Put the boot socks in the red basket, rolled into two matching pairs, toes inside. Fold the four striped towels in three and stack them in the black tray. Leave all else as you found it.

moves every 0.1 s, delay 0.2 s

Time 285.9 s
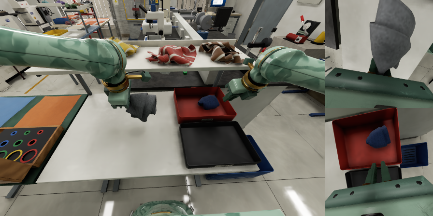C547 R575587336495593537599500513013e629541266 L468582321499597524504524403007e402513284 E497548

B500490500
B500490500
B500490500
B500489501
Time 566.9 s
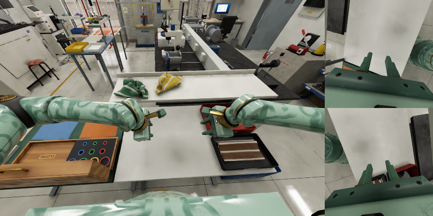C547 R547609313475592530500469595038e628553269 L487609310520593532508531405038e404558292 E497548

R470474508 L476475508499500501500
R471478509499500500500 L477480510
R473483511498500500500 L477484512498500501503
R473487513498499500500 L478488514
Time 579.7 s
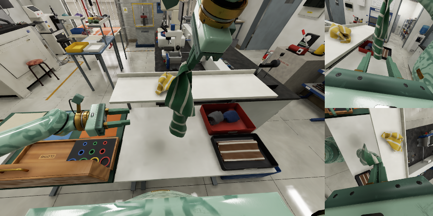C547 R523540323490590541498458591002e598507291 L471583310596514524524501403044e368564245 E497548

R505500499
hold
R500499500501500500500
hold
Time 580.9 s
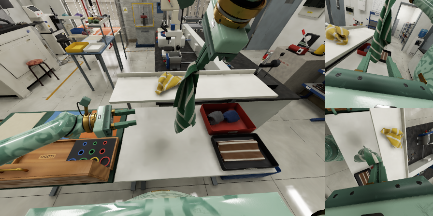C547 R528540322490590542497458591002e602508288 L476584310596510524525500403044e371570246 E497548

hold
hold
hold
hold
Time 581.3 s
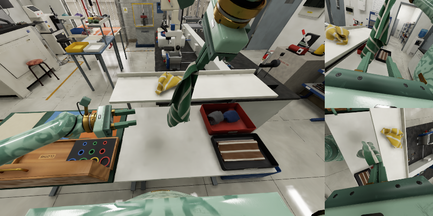C547 R528540322490590542497458591002e602508288 L476584310596510524525500403044e371570246 E497548

B500497500
B499491500
B497484500
B496477500
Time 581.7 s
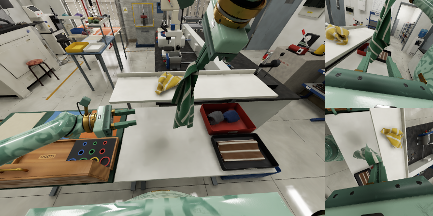C547 R528540322490590542497458591002e603508288 L476584310596510524525500403044e371570246 E497548

L503499499 B496470500
B495464500
B494459500
B493454500
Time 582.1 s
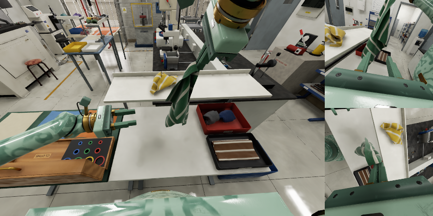C547 R528540322490590542497458591002e603508289 L476584310596510524525500403044e371570246 E497548

B493450500
B492449500
B492447499
B492446499
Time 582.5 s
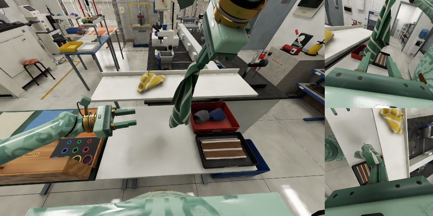C547 R528540322490590542497458591002e602508288 L476584310596510524525500403044e371570246 E497548

B492448500
B492450500
B493451500
B494456500
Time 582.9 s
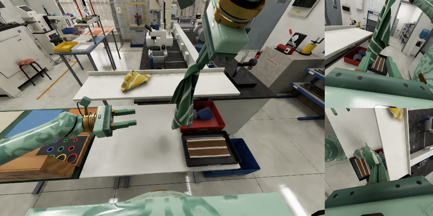C547 R528540322490590542498458591002e605508288 L476584310596510524525500403044e373570246 E497548

B494461500
B495466500
B496472500
B497479500
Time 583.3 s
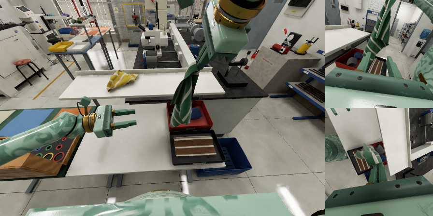C547 R528540322490590542498458591002e602508288 L475584310596510524525500403044e370570246 E497548

B498486500
B499493500
hold
hold
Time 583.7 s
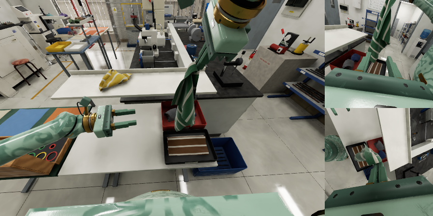C547 R528540322490590542498458591002e602508288 L475584310596510524525500403044e370570246 E497548

hold
hold
hold
hold
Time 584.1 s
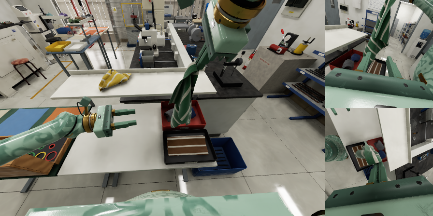C547 R528540322490590542497458591002e602508288 L476584310596510524525500403044e371570246 E497548

hold
hold
hold
hold
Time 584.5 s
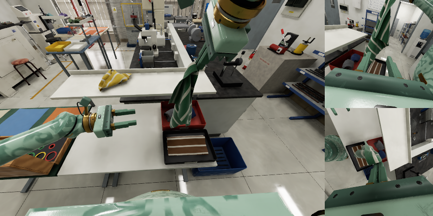C547 R528540322490590542497458591002e602508288 L476584310596510524525500403044e371570246 E497548

hold
hold
hold
hold
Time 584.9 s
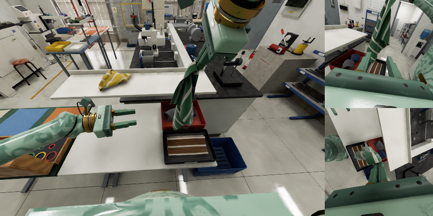C547 R528540322490590542497458591002e602508288 L476584310596510524525500403044e371570246 E497548

hold
hold
hold
hold
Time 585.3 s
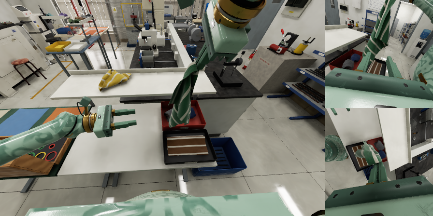C547 R528540322490590542497458591002e602508288 L476584310596510524525500403044e371570246 E497548

hold
hold
hold
hold
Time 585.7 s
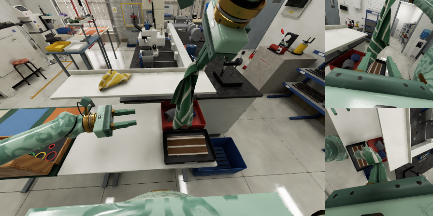C547 R528540322490590542497458591002e602508288 L476584310596510524525500403044e371570246 E497548

hold
hold
hold
hold
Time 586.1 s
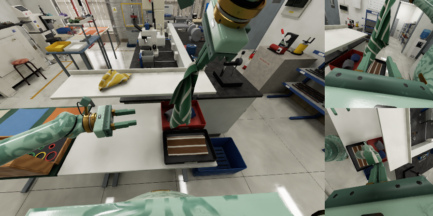C547 R528540322490590542497458591002e602508288 L476584310596510524525500403044e371570246 E497548

hold
hold
hold
hold
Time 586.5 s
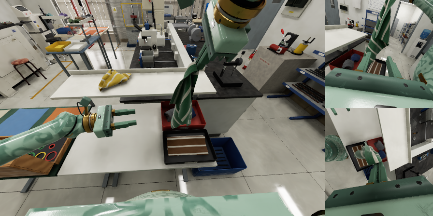C547 R528540322490590542497458591002e602508288 L476584310596510524525500403044e371570246 E497548

hold
hold
hold
hold
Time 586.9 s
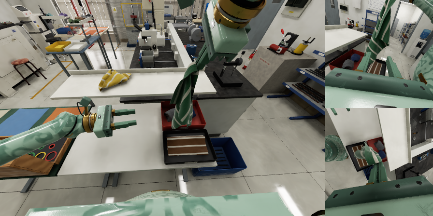C547 R528540322490590542497458591002e602508288 L476584310596510524525500403044e371570246 E497548

hold
hold
hold
hold
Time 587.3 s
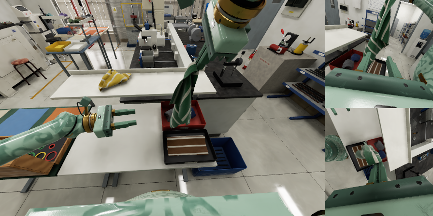C547 R528540322490590542497458591002e602508288 L476584310596510524525500403044e371570246 E497548

hold
hold
hold
hold
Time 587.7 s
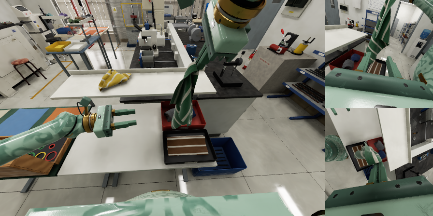C547 R528540322490590542497458591002e602508288 L476584310596510524525500403044e371570246 E497548

hold
hold
hold
hold
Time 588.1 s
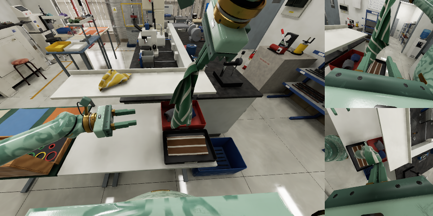C547 R528540322490590542497458591002e602508288 L476584310596510524525500403044e371570246 E497548

hold
hold
hold
hold
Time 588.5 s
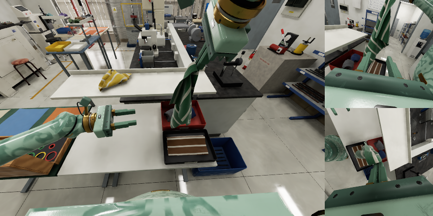C547 R528540322490590542497458591002e602508288 L476584310596510524525500403044e371570246 E497548

hold
hold
hold
hold
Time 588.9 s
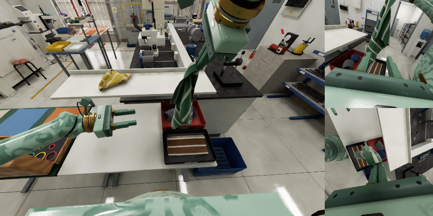C547 R528540322490590542497458591002e602508288 L476584310596510524525500403044e371570246 E497548

hold
hold
hold
hold
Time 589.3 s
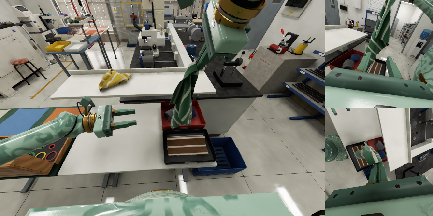C547 R528540322490590542497458591002e602508288 L476584310596510524525500403044e371570246 E497548

L502499501
L505499502500501501500
L510498504500502501500e506506510
L514497507500503501500e509509514
L516497509499503502500e510509517
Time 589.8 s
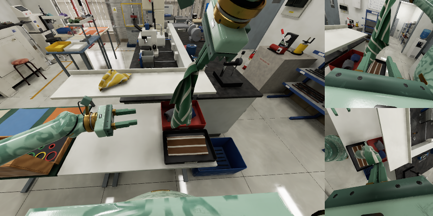C547 R528540322490590542497458591002e602508288 L477584310597511524524500403044e371570247 E497548

L517496509500503502500
L517496509500503502500
L517495509500503502500
L518495508499503503500
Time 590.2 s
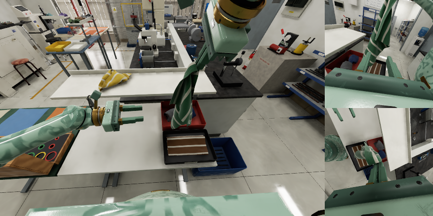C547 R528540322490590542497458591002e602508288 L484582314597513519519500402044e377573257 E497548

L518496508499503503500
L517496509500503502500
L517496509500502502500
L516496509500502502500
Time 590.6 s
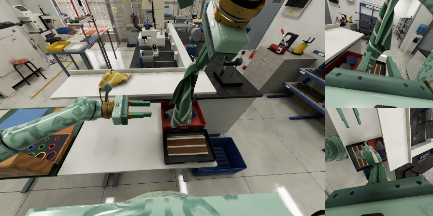C547 R528540322490590542497458591002e602508288 L491580318598517514514500401044e382572266 E497548

L514496507500503502500
L511498505
L507498503
L503498502500500500500
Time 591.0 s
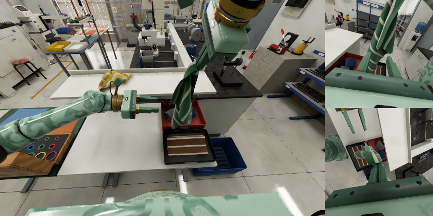C547 R528540322490590542497458591002e602508288 L497579321598519511511500401044e386572272 E497548

hold
L500500499
hold
hold
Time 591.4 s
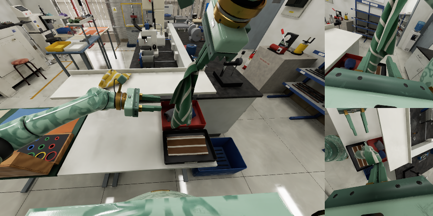C547 R528540322490590542497458591002e602508288 L499579322598519510510500401044e387571274 E497548

hold
hold
L500499499
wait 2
L500499500
hold
L501499500
L503500500500499500500
L506500500500498500496
L509499500500497500500e502492506
L512499501500496500493
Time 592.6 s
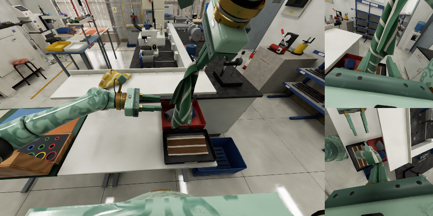C547 R528540322490590542497458591002e602508288 L500578322598519511511500401044e388571274 E497548

L513499502500495500500
L513500502500495500500
L512499502500496500495
L511500501500498500495
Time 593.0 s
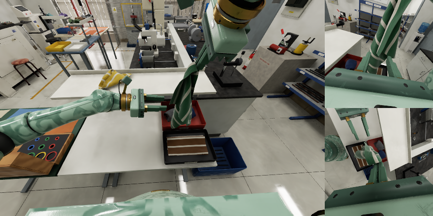C547 R528540322490590542497458591002e602508288 L504579323597519516516500401040e389568277 E497548

L511501501
L510501502
L509501502
L508500502
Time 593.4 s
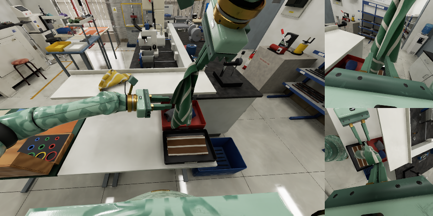C547 R528540322490590542497458591002e602508288 L509579323596519519519500402032e391565281 E497548

L506500501
L503500500500500500497
hold
hold
